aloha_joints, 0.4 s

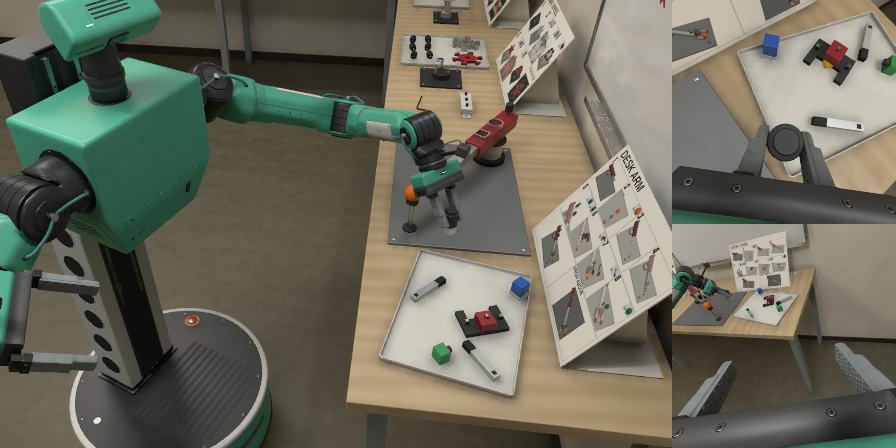R joints 4 60 50 126 -68 89 -3, 404 -416 348, 62 65 -44, 67 -73 -12, 110. L joints 51 50 -38 103 -118 79 12, 681 305 122, 52 -24 -82, -42 -91 0, 33. Torso joints 547. Base. Camera 930 -722 938, -36 69 -63, 88 47 1
[0.896, 0.876, -0.665, 1.799, -2.055, 1.383, 0.211, 0.30, 0.078, 1.039, 0.879, 2.202, -1.193, 1.551, -0.058, 1.00, 0.547, 0.000, 0.000, 0.000]

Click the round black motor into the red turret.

[0.861, 1.031, -0.580, 1.737, -1.942, 1.352, 0.118, 0.00, 0.078, 1.040, 0.879, 2.202, -1.194, 1.551, -0.058, 1.00, 0.547, 0.000, 0.000, 0.000]
